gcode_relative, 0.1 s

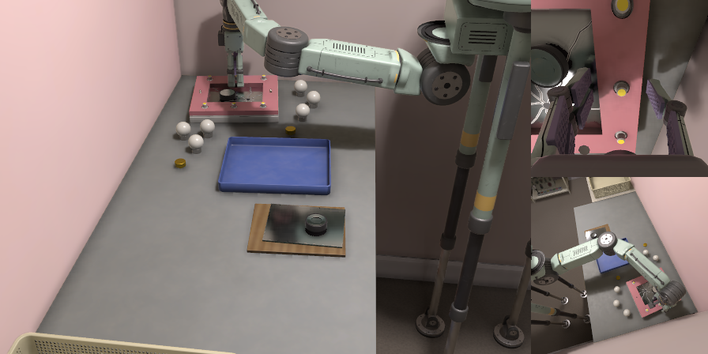R 764 -291 50, 0 0 -100, 13 -99 0, 64. Base. Camera 433 1373 860, 12 -81 -57, -99 -14 -2

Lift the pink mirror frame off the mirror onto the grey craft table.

G91 G1 X0.1 Y-0.2 Z-2.1
